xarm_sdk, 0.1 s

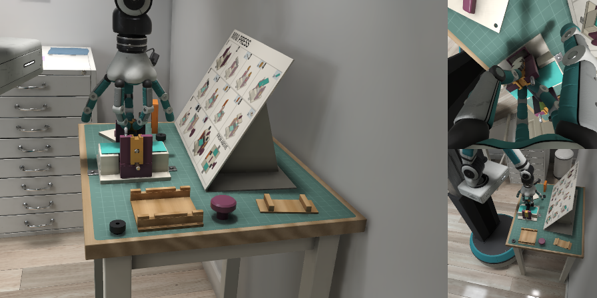R 387 104 96, -1 1 -100, 32 -95 -1, 17, tips 0 -16 146, 89 -29 145, 10 14 146, -10 14 146, -90 -29 145. Base. Camera 593 -854 411, -1 94 -35, 100 3 7
arm.set_servo_cartesian([387.1, 104.1, 95.5, -179.4, 0.5, 18.8])
arm.set_gripper_position(93)
arm.move_thumb(0.0, -16.0, 146.5)
arm.move_index(89.2, -29.3, 145.3)
arm.move_middle(10.3, 13.5, 145.8)
arm.move_ring(-9.9, 13.6, 145.8)
arm.move_little(-89.5, -29.1, 144.7)
base.move(0.0, 0.0, 0.0)

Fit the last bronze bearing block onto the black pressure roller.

arm.set_servo_cartesian([386.9, 104.2, 95.5, -179.4, 0.5, 18.8])
arm.set_gripper_position(94)
arm.move_thumb(0.0, -16.9, 146.4)
arm.move_index(88.9, -29.3, 145.4)
arm.move_middle(11.3, 13.6, 145.9)
arm.move_ring(-10.9, 13.7, 145.9)
arm.move_little(-89.2, -29.0, 144.8)
